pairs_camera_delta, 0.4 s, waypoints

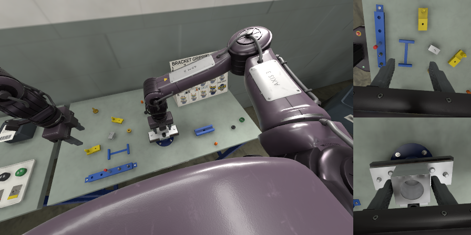R -75 65 634, 0 54 84, 95 -25 16, 65. L -398 73 482, 0 54 84, -29 -81 51, 59. Base. Camera 677, 0 -54 -84

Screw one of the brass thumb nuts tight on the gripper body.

R: position x=+2 y=-18 z=-24 rotation rx=+0.0 ry=+0.4 rz=+0.3 | L: position x=+23 y=-3 z=+54 rotation rx=-0.1 ry=-4.0 rz=-6.5 grip=-19 | base forward=+0 left=+0 turn_left=+0.0
